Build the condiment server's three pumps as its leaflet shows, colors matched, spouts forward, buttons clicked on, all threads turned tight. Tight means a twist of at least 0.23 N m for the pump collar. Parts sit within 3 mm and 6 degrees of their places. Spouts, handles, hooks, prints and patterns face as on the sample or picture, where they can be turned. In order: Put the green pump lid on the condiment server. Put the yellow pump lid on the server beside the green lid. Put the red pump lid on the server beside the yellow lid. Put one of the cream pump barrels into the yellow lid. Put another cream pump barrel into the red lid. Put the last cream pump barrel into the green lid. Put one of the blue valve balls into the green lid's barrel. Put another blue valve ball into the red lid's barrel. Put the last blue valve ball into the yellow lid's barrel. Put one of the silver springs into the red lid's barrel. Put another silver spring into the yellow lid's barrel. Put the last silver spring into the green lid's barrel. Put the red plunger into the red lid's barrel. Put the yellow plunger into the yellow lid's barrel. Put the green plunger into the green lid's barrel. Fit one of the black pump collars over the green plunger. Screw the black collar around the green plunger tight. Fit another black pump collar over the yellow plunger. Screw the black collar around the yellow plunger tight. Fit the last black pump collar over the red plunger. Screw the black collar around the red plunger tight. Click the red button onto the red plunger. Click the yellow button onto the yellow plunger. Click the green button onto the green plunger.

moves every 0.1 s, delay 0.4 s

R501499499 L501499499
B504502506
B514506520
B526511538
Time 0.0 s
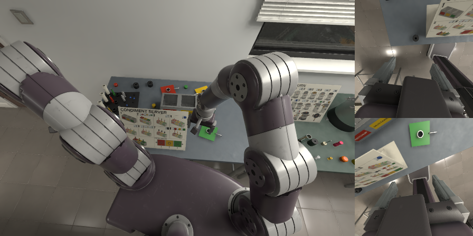C560 R529670332500600499595499469094e539551300 L394658332500600500595500468094e433550303 E519560

B535516552
B540519558
B538518556
B532515547
B520510531
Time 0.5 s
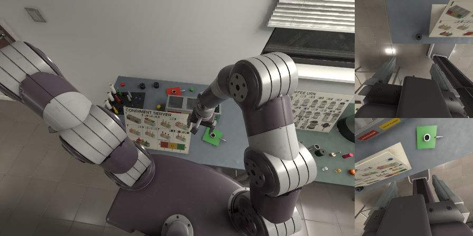C560 R528669334500600500595500469094e540551300 L394657333500600501595501468094e433550305 E519560

hold
hold
hold
hold
hold
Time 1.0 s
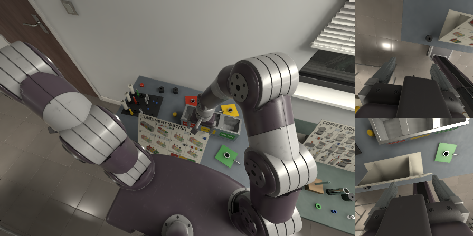C560 R529670331501600498595499469094e540551296 L395659330500600500595500468094e433549299 E519560

hold
hold
hold
hold
hold
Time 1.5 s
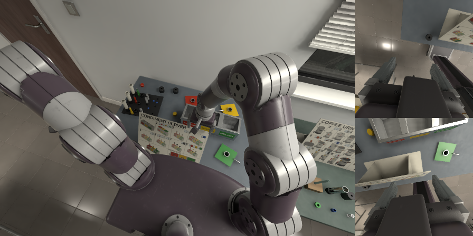C560 R528670333500600499595499469094e539551300 L394658332500600500595500468094e432550303 E519560

E496499
E478494
E452487
E431481
E431481
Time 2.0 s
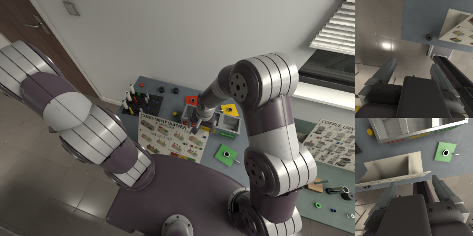C560 R529670333500600499595499469094e539551300 L394658332500600500595500468094e432550303 E519560

E452486
hold
hold
hold
hold
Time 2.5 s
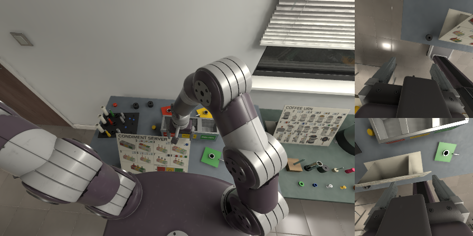C556 R502671335501600499600499495094e520553306 L372659298500600500600500494094e417551281 E503556

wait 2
R505496500500500500460
R512493500501500500460
R525493501501500501460
R539497501501500501488
R549502503
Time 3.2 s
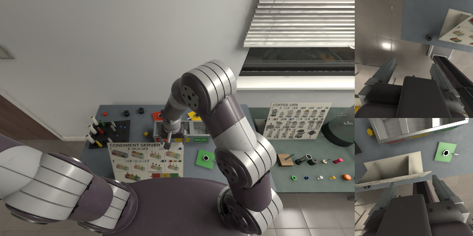C555 R496671334501600499600499501094e516553307 L369659291500600500600500500094e414551276 E500555

R555505504
R557506503500500499500
R556508503
R555514502
R551522503
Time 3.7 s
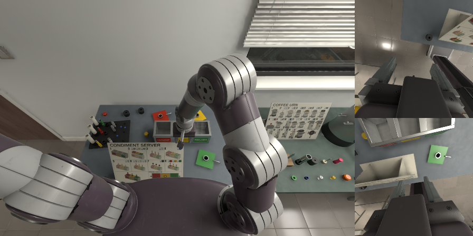C555 R511670336499600500600501501052e526549308 L369659291500600500600500500094e414551276 E500555

R541535502
R529546502
R515551501
R506555500e502549535 Le500501500
R502556499e499554532
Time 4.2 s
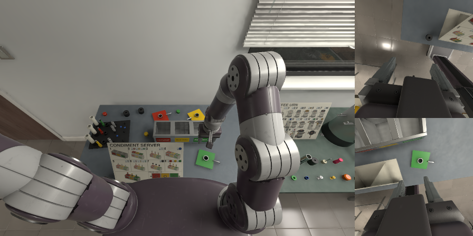C555 R539676337499600500600501501052e542553316 L369659291500600500600500500094e414551276 E500555

R501556499e499555526
R500551499
R500544499
R500531499
R500520499
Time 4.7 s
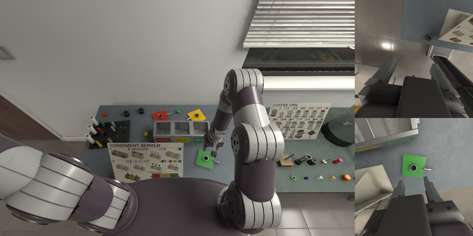C555 R547704338500600499600500501052e547577333 L369660291500600500600500500094e414552275 E500555

R500509499
hold
R501499500
hold
hold
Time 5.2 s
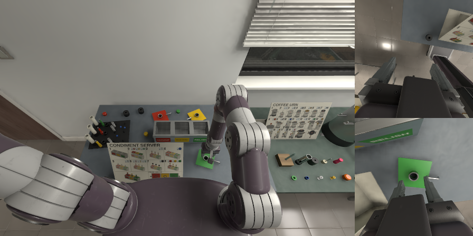C555 R546724338500600500600500501052e546596339 L369659291500600500600500500094e414551275 E500555

hold
hold
R501499499
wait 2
R501504497
R500510495
R500518495
R500523497
R501521498
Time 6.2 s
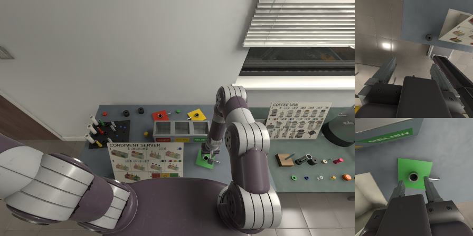C555 R547724338500600500600500501052e547597339 L369659291500600500600500500094e414551275 E500555

R501514499
R501507499
hold
hold
R500499499500500500476
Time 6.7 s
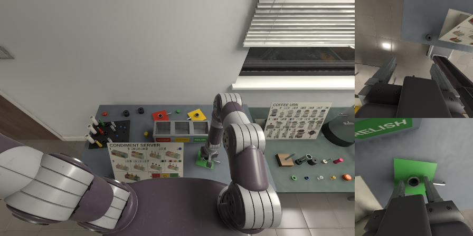C555 R546734336500600500600500501052e546606340 L369659291500600500600500500094e414551275 E500555

hold
hold
hold
hold
hold
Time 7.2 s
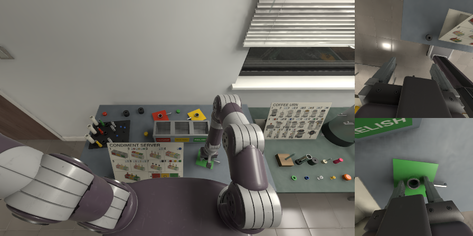C555 R546736336500600500600500501037e546608340 L369659291500600500600500500094e414551275 E500555

R501494499
R501486499
R501474499
R501462499
R501452499
R500447500
R500450503500503500500
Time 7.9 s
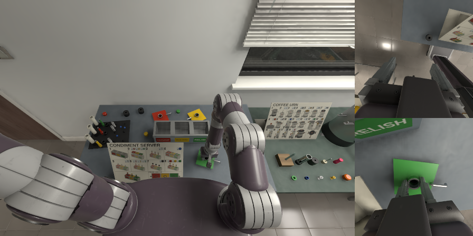C555 R546733336500600500600500501033e546606340 L369659291500600500600500500094e414551275 E500555

R500456507500507500500
R499467511500511500500
R498478516500514500500
R497489519500517500500
R497496521500518500500
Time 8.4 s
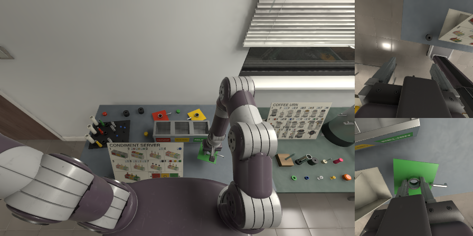C555 R546709337500600500600500499033e546582335 L369659291500600500600500500094e414551275 E500555

R498500521500518500500
R498500521501519500500
R498500521501519500500
R497499521501518500500
R497499520500518501500
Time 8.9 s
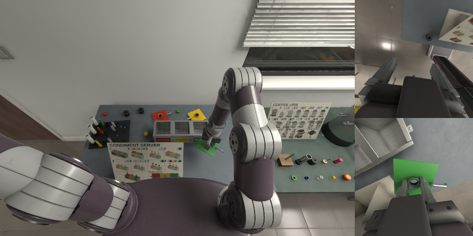C555 R545699346500600500596500473033e545573332 L369659291500600500600500500094e414551275 E500555

R497500520500518501500
R498500521501518500500
R498499521501519500500
R498499520500519500500
R497500521500518500500
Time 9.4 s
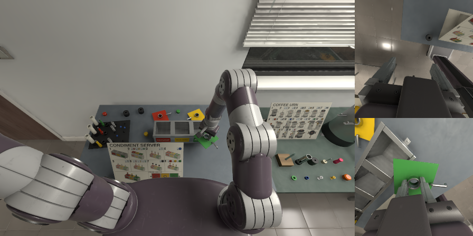C555 R543700357500600500581499441033e544576334 L369659291500600500600500500094e415551275 E500555

R497500521501518501500
R498501520502518501500
R498503518502516502500
R498505515503513503500
R499505510504509504500
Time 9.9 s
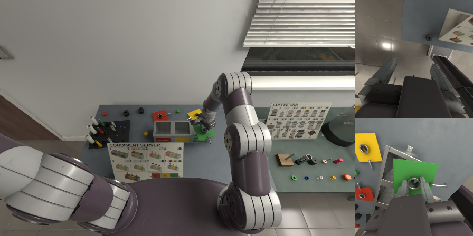C555 R541701369501600499556499417033e543581337 L369659291500600500600500500094e415551275 E500555

R500504504503504503500
R501501501502501502500
hold
hold
hold
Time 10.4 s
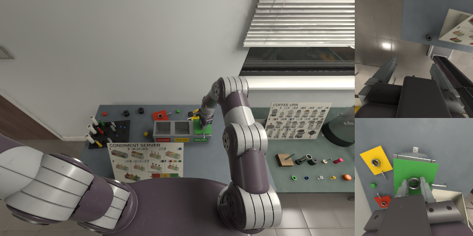C555 R540704378497600503532504405033e544587338 L369659291500600500600500500094e415551275 E500555

R500499500
R498501501
R497503501
R498503501
R499503500
R500504500
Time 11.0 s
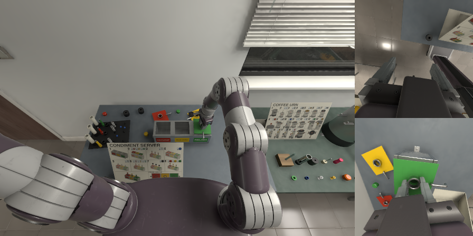C555 R539704379495600505531506405033e544587339 L369659291500600500600500500094e415551275 E500555

R502503499
R504502497
R504501496499500499500
R502502497498500498500
R500503499497500497500
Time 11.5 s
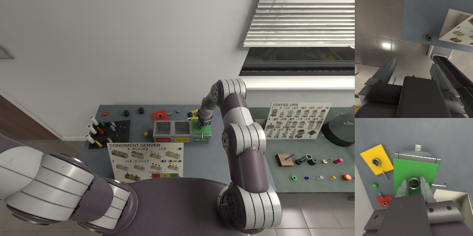C555 R538707379495600505531506405033e543590339 L369659291500600500600500500094e415551275 E500555

R499503500497500497500
R499502501498500498500
hold
hold
R501500499500500500519
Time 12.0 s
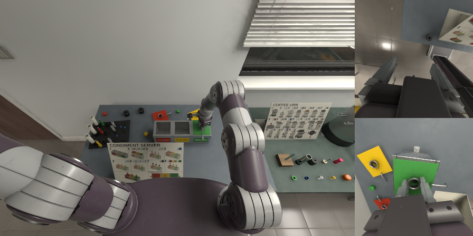C555 R539709379498600502531503405033e543592340 L369659291500600500600500500094e415551275 E500555

hold
hold
R501497499
R501493499
R502488499
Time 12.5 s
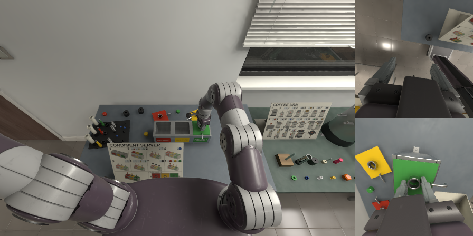C555 R538710379500600500531500405052e542594340 L369659291500600500600500500094e415551275 E500555

R503484498
R507481497500499500500
R512479497500498500500
R513483497
R510489497500499500500
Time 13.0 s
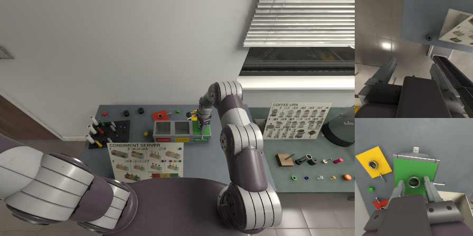C555 R539707379500600500531500405052e542592340 L369659291500600500600500500094e415551275 E500555

R506494498
hold
hold
hold
B504501500
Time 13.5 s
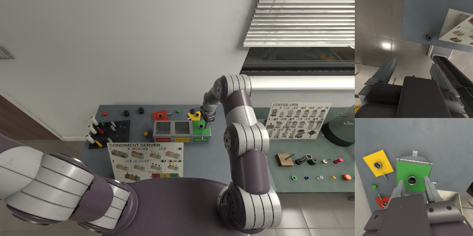C555 R543699379500600500533500406052e545584338 L369659291500600500600500500094e414551275 E500555

B515504500
R501500500 B529508500
B541511500
B549513500
B554514500
